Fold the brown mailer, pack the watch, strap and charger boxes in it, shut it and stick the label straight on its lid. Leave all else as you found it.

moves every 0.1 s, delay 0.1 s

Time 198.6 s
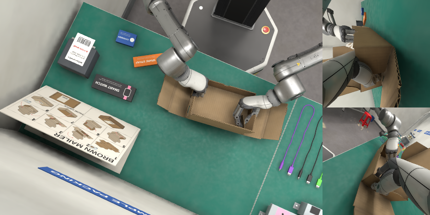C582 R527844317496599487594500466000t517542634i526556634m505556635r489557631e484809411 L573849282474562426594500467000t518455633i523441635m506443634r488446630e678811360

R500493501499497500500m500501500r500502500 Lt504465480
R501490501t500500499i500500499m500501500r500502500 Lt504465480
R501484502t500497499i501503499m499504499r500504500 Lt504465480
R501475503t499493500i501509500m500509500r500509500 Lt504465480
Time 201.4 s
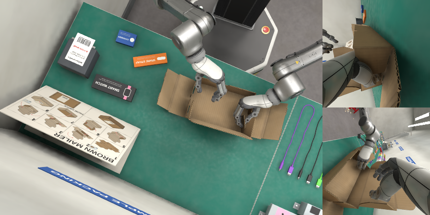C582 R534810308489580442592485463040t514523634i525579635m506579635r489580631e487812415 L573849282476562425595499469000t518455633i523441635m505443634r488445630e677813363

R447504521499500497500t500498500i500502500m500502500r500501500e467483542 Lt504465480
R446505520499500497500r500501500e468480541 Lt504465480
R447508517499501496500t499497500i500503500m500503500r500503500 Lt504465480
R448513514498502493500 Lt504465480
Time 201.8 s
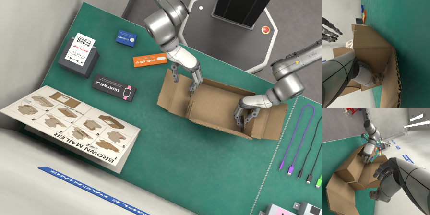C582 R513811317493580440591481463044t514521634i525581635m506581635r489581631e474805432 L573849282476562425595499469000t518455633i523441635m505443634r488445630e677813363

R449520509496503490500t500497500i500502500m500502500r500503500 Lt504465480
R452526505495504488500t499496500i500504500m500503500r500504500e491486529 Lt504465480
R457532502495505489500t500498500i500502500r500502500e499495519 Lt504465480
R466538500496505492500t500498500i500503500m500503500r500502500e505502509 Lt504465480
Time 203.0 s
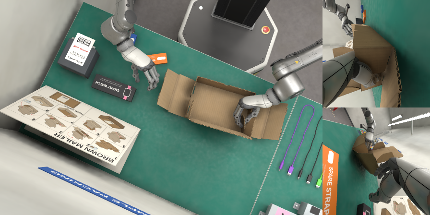C582 R480836322503574433581459458055t513515634i525587635m506587635r489587631e469799449 L573849282476562425595499469000t518455633i523441635m505443634r488445630e677813363

Lt504465480
Lt504465480
Lt504465480
R502499499 Lt504465480
R503499499 Lt504465480
Lt504465480
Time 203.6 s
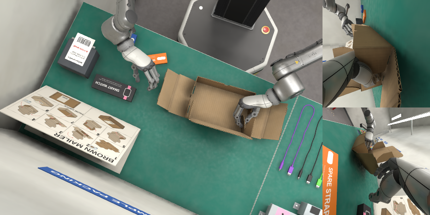C582 R480836321503574433580459457055t513515634i525587635m506587635r489587631e470799449 L573849282476562425595499469000t518455633i523441635m505443634r488445630e677813363

Lt504465480
R501499500 Lt504465480
Lt504465480
R507501498 L503512502496500502500t504465480
R514503496500500499500 L503512502495500502500t504465480
R524501493499499496500 L503512502495500502500t504465480
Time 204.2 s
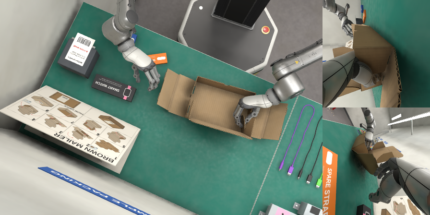C582 R481836321503574433580459457055t513515634i525587635m506587635r489587631e470800449 L573849282476561425595499470000t518455633i523441635m505443634r488445630e677813363

R530497491497499494500 Lt504465480
R534490490496499493500 Lt504465480
R534483490496498492500 Lt504465480
R534481490496498492500 Lt504465480
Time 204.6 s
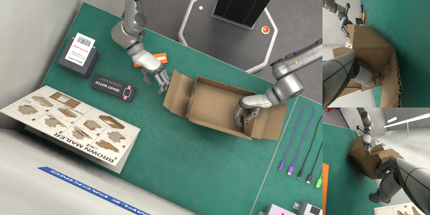C582 R492835317509572431578451460055t513515634i525587635m506587635r489587631e474804446 L573849282477561424595499470000t518455633i523441635m505443634r488445630e677813363

R534485490497498494500m501500500 Lt504465480
R535490490497498496500 Lt504465480
R534493489497497496500 Lt504465480
R532497489496497496500 Lt504465480
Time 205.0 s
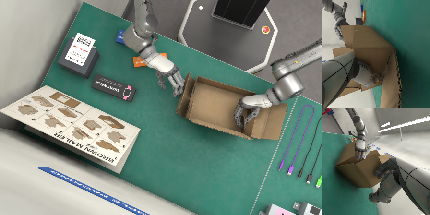C582 R506829313517567428574443464055t513515634i525586635m507587635r489587631e479807443 L573849282477561424595499470000t518455633i523441635m505443634r488445630e677813363

R531500490496497497500 Lt504465480
R528505491496498497500i500503501m499500500 Lt504465480
R526509490496499497500i500505501 Lt504465480
R523511490496499498500i501506501 Lt504465480
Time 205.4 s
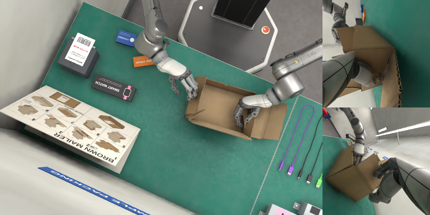C582 R518828308523562425572437471053t513515634i524583635m507587635r489587631e484811438 L573849282477561424595499470000t518455633i523441635m505443634r488445630e677813363

R521511491497499501500t500501500m500499500r500499500 Lt504465480
R515510493499499508500 Lt504465480
R509508494502499515500i501501500 Lt504465480
R505506495503500519500t500503500i500499500 Lt504465480
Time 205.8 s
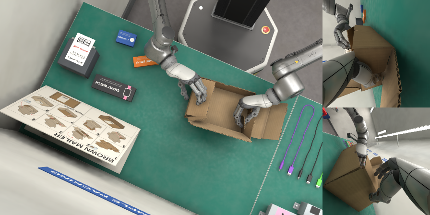C582 R526832304523559423574438474055t513516634i524588636m506586635r489586631e489814434 L573849282477561424595499470000t518455633i523441635m505443634r488445630e677813363

R504506495503500519500t500508500i500495500m500498500r500498500e511505492 Lt504465480
R504506495502501518500t501517498i499490499m500496499 Lt504465480
R502506494501501518500t501520496i499487498m500494499r500496500 Lt504465480
R501507494500501516500t501516497i500490499m500496499 Lt504465480
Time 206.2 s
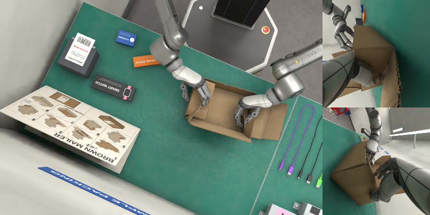C582 R527835302507566425587459472049t514520634i524586636m506584635r489585631e492815431 L573849282477561424595499470000t518455633i523441635m505443634r488445630e677813363

R502507493500501514500t501517497i500490499m500494500r500495500 Lt504465480
R502508493499501513500t500517496i500491499m500494499r500494500 Lt504465480
R502508492499501512500t500518496i500491498r500494500 Lt504465480
R500509493498501510500t500520495i500492498m500495499r500495500 Lt504465480
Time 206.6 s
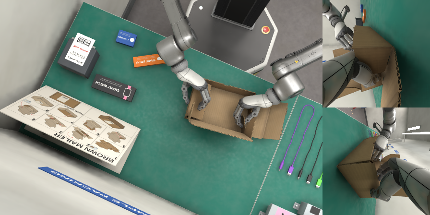C582 R525838301492566426593479471033t515528633i524576634m506577634r489579631e497817429 L573849282477561424595499470000t518455633i523441635m505443634r488445630e677813364

R500510494498501507500t500520495i500492499m500496500 Lt504465480
R499510495497500505500t500520495m500496500r500498500 Lt504465480
R499509495497500504500t500520494i499493499m500496500r500497500 Lt504465480
R499509496498500503500t499521493i499493498m500496499r500496500 Lt504465480
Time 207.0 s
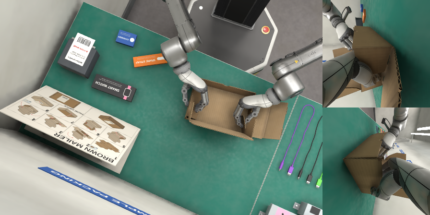C582 R524840299483563424595489470021t516533632i524569633m506571633r489574631e500818428 L573849282477561424596499470000t518455633i523441635m505443634r488445630e676813364

R499508496498500502500t499521493i499492498m500496499r500496500 L502512502t504465480
R499509496498500502500t499521493i500491498m500497499 Lt504465480
R498509496t499522493i499490498m500497500r500498500 Lt504465480
R497509496499500501500t502523492i499488497m500497500r500498500 Lt504465480
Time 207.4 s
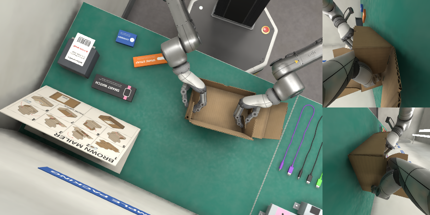C582 R523842298480559422595492470014t517537631i524569633m506567633r489570631e500818429 L573849282477561424596499470000t518455633i523441635m505443634r488445630e676813364

R496510495499500501500t502524491i499487497m500496500r500498500 Lt504465480
R497510495t502525490i499485496m500495499r500498500 Lt504465480
R497510495500500501500t502525489i498485495m500494498r500498500 Lt504465480
Rt502526489i498485495m500494498r500498500 Lt504465480
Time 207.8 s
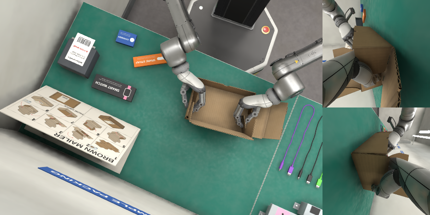C582 R522842298480557421595492470010t517541631i525567634m506566633r489567631e499818429 L574849282477561424596499470000t518455633i523441635m505443634r488445630e676813363

Rt502526488i498484495 Lt504465480
Rt503527488m500493498 Lt504465480
Rt503528487 Lt504465480
Rt503529486i498483494 Lt504465480
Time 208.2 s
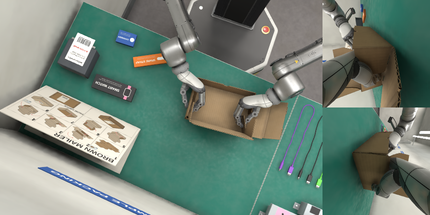C582 R521843298480557420595493470008t517542631i524566634m507565633r489566631e499818429 L574849282477561424596499470000t518455633i523441635m505443634r488445630e676813363

Rt503529485 Lt504465480
Rt503530485 Lt504465480
Rt503529485 Lt504465480
Rt503529485 Lt504465480
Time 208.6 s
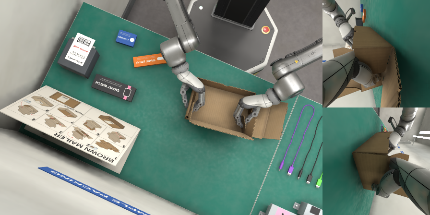C582 R521843298480557420595493471007t517542631i524566634m507565633r489566631e499818429 L573849282477561424596499470000t518455633i523441635m505443634r488445630e676813363

R499509496t503529485 Lt504465480
R499511496t503529485 Lt504465480
R500515497501500501500t503529485 Lt504465480
R501520499501499502500t503529485 Lt504465480
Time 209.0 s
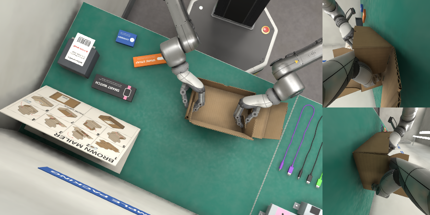C582 R521843298479556420595493471007t518543631i524565634m507565633r489566631e498817429 L574849282477561424596499470000t518455633i523441635m505443634r488445630e676813363

R503524499502499502500t503529486 Lt504465480
R504524500503499503500t503528486e508503499 Lt504465480
R505527500503499504500t503529486 Lt504465480
R505528500501499505500t503529485 Lt504465480
